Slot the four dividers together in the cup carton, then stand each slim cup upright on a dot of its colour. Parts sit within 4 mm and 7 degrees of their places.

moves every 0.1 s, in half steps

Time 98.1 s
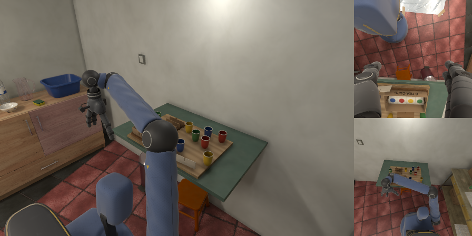C530 R407639461500600500424500565152t500408677i515590678m485590678e488597384

R498498498
R498496498
R498490498e502492502
R500482498e500484500
R500474498e500474500
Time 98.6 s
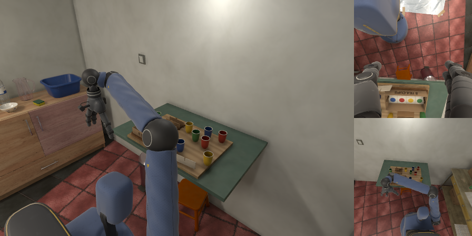C530 R407637461500600500424500565152t500408677i515590678m485590678e488595384

R498468498e500470502
R498460498e502464504
R498454498e504462504
R500446498e506460504
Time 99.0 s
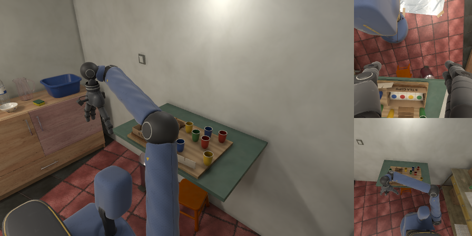C530 R407629461500600500424500565152t500408677i515590678m485590678e488588384

R500448498e504460504
R498456498e500458502
R498458498e500458502
R498456498e500458502
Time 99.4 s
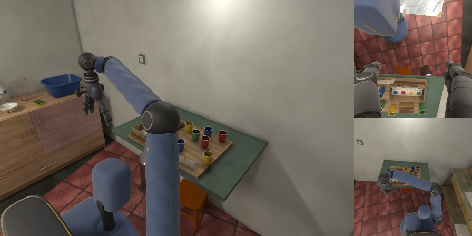C530 R407619461500600500424500565152t500408677i515590678m485590678e489579384

R498454498e502458502
R498454498e500458502
R498458498e500458500
R498456498e502458502
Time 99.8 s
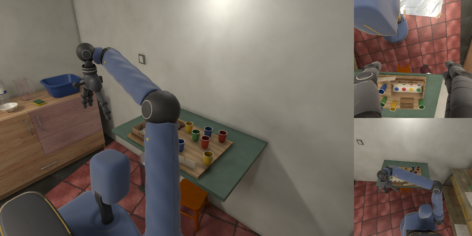C530 R407611461500600500424500565152t500408677i515590678m485590678e489570384

R498456498e500458502
R500454498e502458502
R498458498e500458502
R498454498e502458502
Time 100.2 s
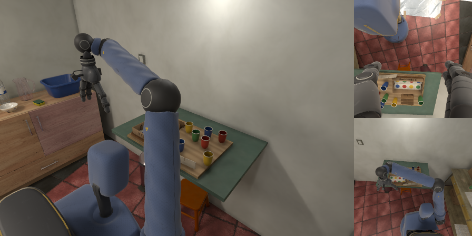C530 R407601461500600500424500565152t500408677i515590678m485590678e489560384

R498456498e500458502
R500454498e502458502
R498458498e500458502
R498456498e502458502
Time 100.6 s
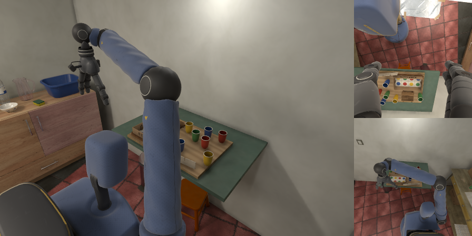C530 R407593461500600500424500565152t500408677i515590678m485590678e489551384

R498456498e500458500
R500456498e502458502
R498456496e502458502
R498456498e502458502
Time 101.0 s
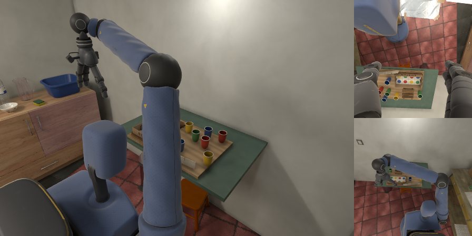C530 R407583461500600500424500565152t500408677i515590678m485590678e489542384

R498456498e500458502
R498456498e502458502
R498456498e502458502
R498456498e502458502
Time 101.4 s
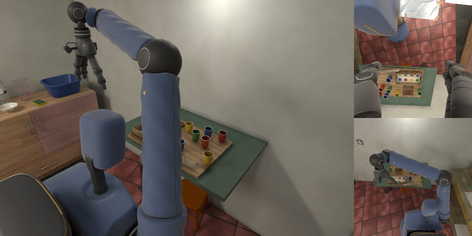C530 R407574461500600500424500565152t500408677i515590678m485590678e489533384

R498454498e502458502
R498454498e502458502
R500456498e502458500
R500462496e500458500
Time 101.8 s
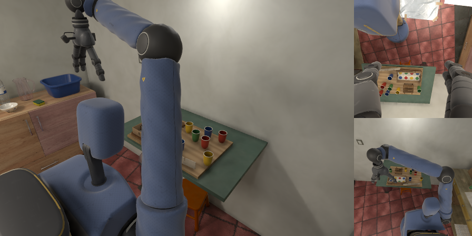C530 R407564461500600500424500565152t500408677i515590678m485590678e489524384

R498470496e496458498
R498476498e494466500
R498484498e498482502
R498492498
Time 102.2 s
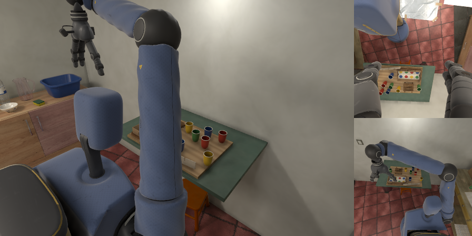C530 R407560461500600500424500565152t500408677i515590678m485590678e488517383

hold
hold
hold
B500500501
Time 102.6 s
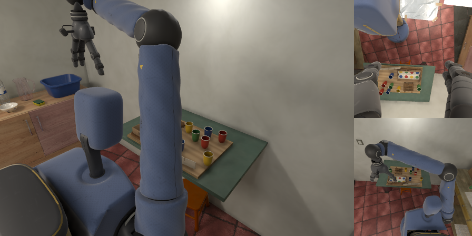C530 R407559461500600500424500565152t500408677i515590678m485590678e488517384

B500500508
B500500521
B500500537
B500500551
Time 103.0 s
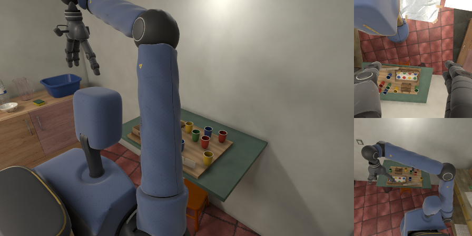C530 R401559459500600500420500561152t500408677i515590678m485590678e486517387

B500500561
B500500568
B500500572
B500500573
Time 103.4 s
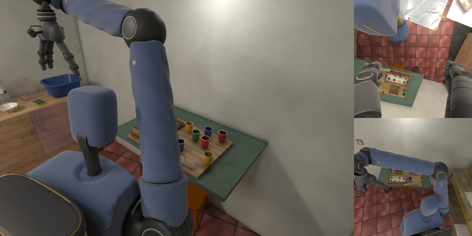C530 R379559450500600500410500544152t500408677i515590678m485590678e476517396

B500500569
B500500562
B500500551
B500500537
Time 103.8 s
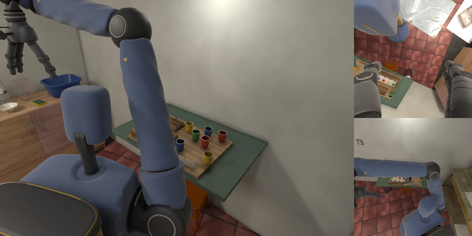C530 R360559438500600501404500527152t500408677i515590678m485590678e466517402

B500500522
hold
hold
hold
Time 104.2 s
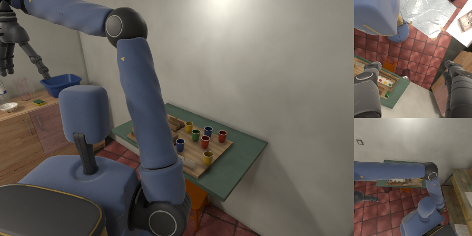C530 R357559435500600501403500523152t500408677i515590678m485590678e464517403

hold
hold
R500500498t500506500i500494500m500494500e500498494
R502500498t500512500i500488500m500488500e501494488
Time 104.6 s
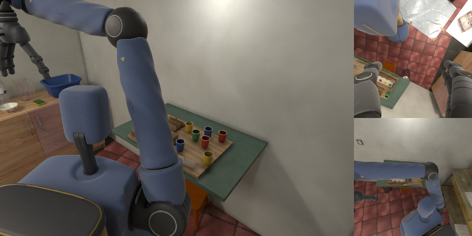C530 R357560436500600500403500523151t500412677i515586679m485586679e464517403

Rt500511500i500489500m500489500e501496490
Rt500509499i500490499m500490499
Rt500507499i500490499m500490499
Rt500506500i500489500m500489500
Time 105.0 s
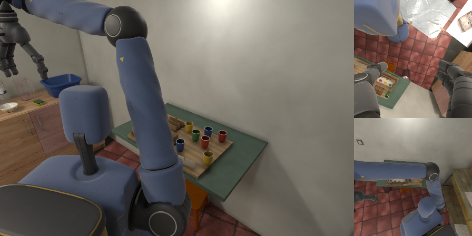C530 R357560436500600500403500523124t500425676i515571678m485571678e464516401

Rt500506500i500488500m500488500
Rt500507500i500488500m500488500
R498498494t500508500i500488500m500488500
R498496492t500508500i500488500m500488500
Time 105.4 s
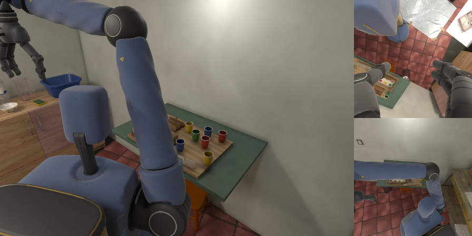C530 R357559435500600500403500523101t500433677i515556678m485556678e464516401

Rt500509500i500488500m500488500
Rt500509500i500488500m500488500
Rt500509500i500488500m500488500
Rt500509500i500488500m500488500
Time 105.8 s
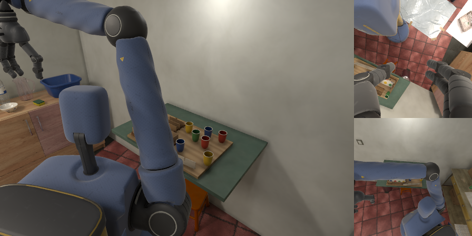C530 R357559435500600500403500523075t500444677i515542678m485542678e464516401

Rt500510500i500488500m500488500
Rt500512500i500488500m500488500
Rt500512500i500488500m500488500
Rt500512500i500488500m500488500
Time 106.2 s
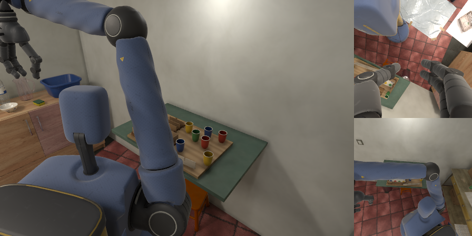C530 R357559435500600500403500523046t500458677i515527678m485527678e464516401

R502498498498504500500t500512500i500489500m500489500
R504498496498510500500t500512500i500495500m500495500
R508498497496514500500t500513500i500496500m500496500
R510498495494520502500t500512500
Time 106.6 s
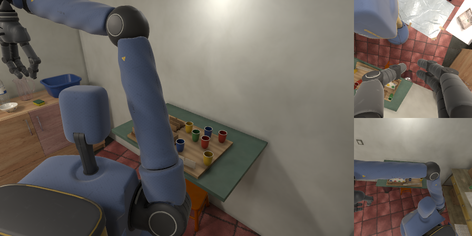C530 R358559435500600498405501531023t500474677i515519678m485519678e466516401

R514498495490526501500t500505498i500494498m500494498
R516498497488532499500t500502500i500499500m500499500
R518498497488536499500t500505499i500497499m500497499
R520498497486540501500t500512497i500493498m500493498
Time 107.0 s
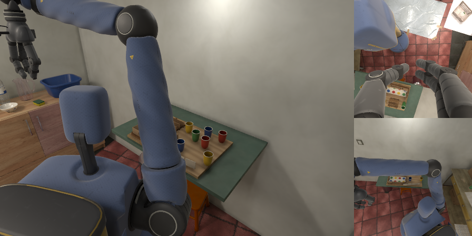C530 R362559434498599490415504553013t500481676i515516677m485516677e471515403

R520498497486546501500t500501501i500502501m500502501
R522500501484552499500t500497501i500504501m500504501
R524500503482556497500t500495502
R524502507480560497500e557498512
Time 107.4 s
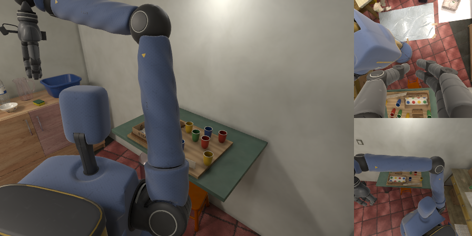C530 R366560435494598480437512577015t500481676i515518678m485518678e481514405

R525502512478564497500e562496508
R527506516478568497500e566498508
R529508520478570495500e568500508
R529512524476574493500e570504508
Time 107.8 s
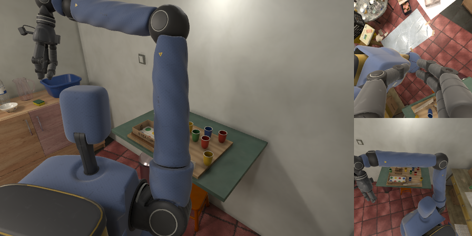C530 R373561439483593468488530595016t500480677i515518678m485518678e494514407

R532516530475578490500e574504509
R536522536475580488500e574506507
R540524541475580488500e576508505
R543530545475582486500e578510503
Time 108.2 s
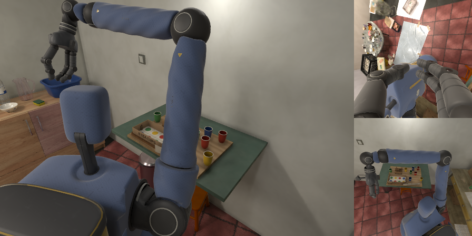C530 R381566447470588463544547576016t500480677i515518678m485518678e510516409

R549538551473584484500
R555544553473584484500
R561552556473584482500
R567558554473584480500e576520499
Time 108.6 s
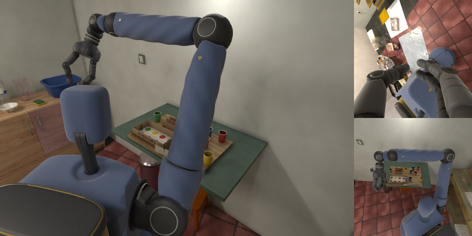C530 R393577459458585467583550524016t500480677i515518678m485518678e527519410

R575564553473584478500e578522499
R583568553473584478500e576522497
R589574550475582476500e573522492
R595578544477580477500e569524490
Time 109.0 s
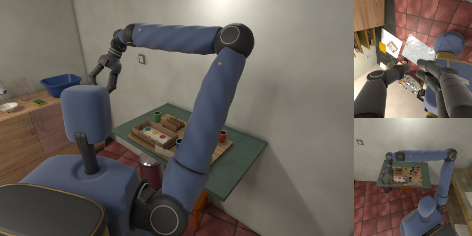C530 R412593471454585477585535461016t500480677i515518678m485518678e544525410

R600580538478578475500e567526490
R604582530478576475500e563526490
R609584525480574475500e561526490
R611582517482572473500e557526487
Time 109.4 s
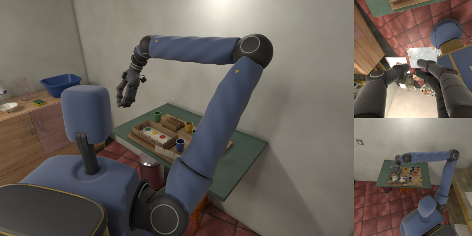C530 R436611477458590487553513416016t500480677i515518678m485518678e559532409

R612578509482568473500e553526489
R610576503484562475500e549524489
R608572497486560475500e547524489
R607568491488556473500e541524488
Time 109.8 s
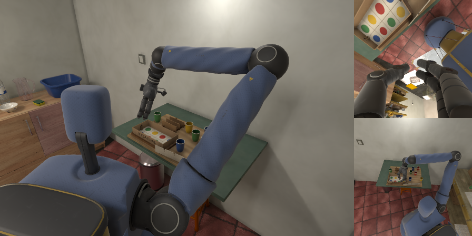C530 R461628478468594492510495401016t500480677i515518678m485518678e572539407

R601562486490552473500e537524490
R593556484491546475500e535522490
R587550479491542477500e531520492
R582544477491538479500e529520492
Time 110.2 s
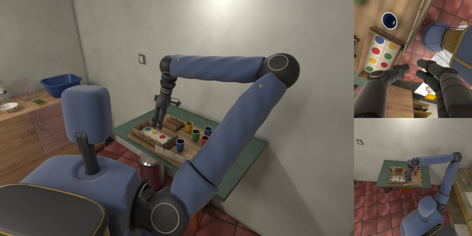C530 R482640474481598494474489404016t500480677i515518678m485518678e581545404

R573538478493536480500e524518493
R563532480495530482500e520516495
R553524481497524484500e516514495
R543520483497520486500e514512497
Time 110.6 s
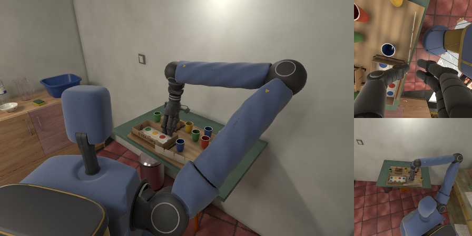C530 R496648470491599494453490412016t500480677i515518678m485518678e587549402

R533514484499516488500e510510499
R525510488498512492500
R517506491498508494500
hold
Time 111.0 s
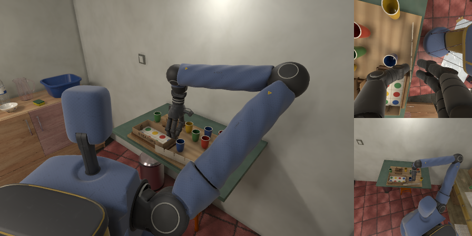C530 R502650468495600494445492417016t500480677i515518678m485518678e589551401

R498498498
hold
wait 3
R496496500
R494496502
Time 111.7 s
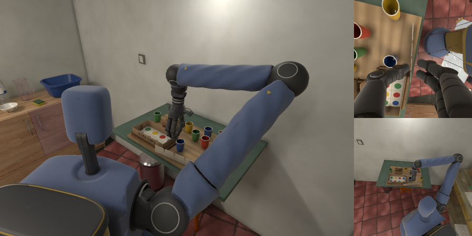C530 R502650468495600493445492417016t500480677i515518678m485518678e588550402

hold
hold
R498498498
hold
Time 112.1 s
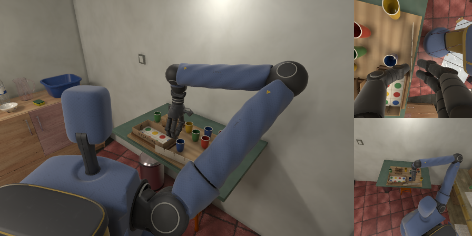C530 R501650468495600493445492417016t500480677i515518678m485518678e588550402

R500508492e502498492
R503522486e507500490
R501546488e514516505
R498570494
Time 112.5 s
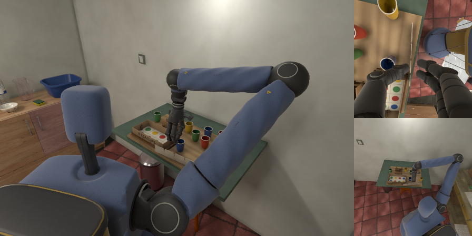C530 R502657467496600493445492417016t500480677i515518678m485518678e589551402

R498574498
R498564498
R498552498e511526521
R496548496
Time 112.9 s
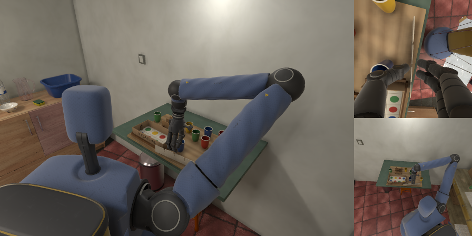C530 R502671467496600493445492417016t500480677i515518678m485518678e591557408

R496546498
R498546500
R498536500
R498524498
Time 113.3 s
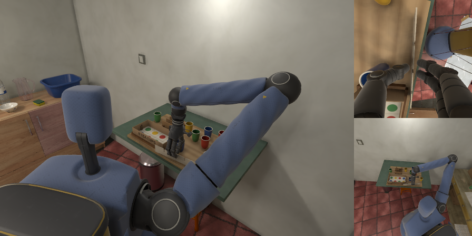C530 R502680467496600493445492417016t500480677i515518678m485518678e592562413

R496510496
hold
hold
hold
Rt500505500i500495500m500495500
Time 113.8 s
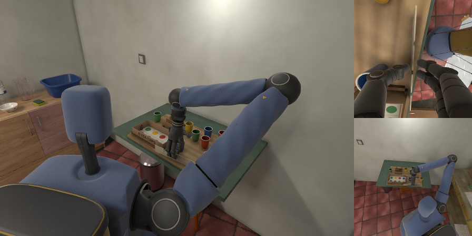C530 R502681467496600493445492417016t500480677i515518678m485518678e593563413

hold
Rt500505500i500495500m500495500
Rt500505500i500495500m500495500
Rt500505500i500495500m500495500
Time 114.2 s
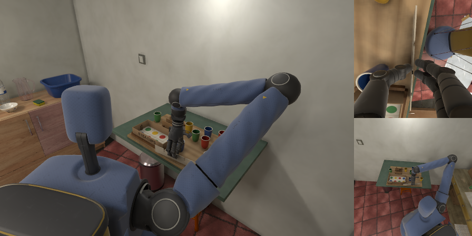C530 R502681467496600493445492417004t500486677i515513678m485513678e593563413

Rt500505500i500495500m500495500
R498492500t500502499i500499499m500499499
R498480500t500509496i500494497m500494497e499490488
R496460502t500516492i500489495m500488495
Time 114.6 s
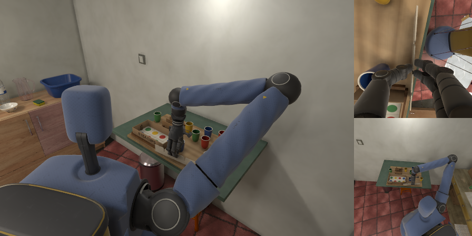C530 R502680467496600493445492417000t500488677i515511678m485511678e592562412

R492436505t500519490i500486493m500486493
R483424521500502500500i500486494m500486494
R467428548500506500500i500486494m500486494e459464512
R454444571500506498500
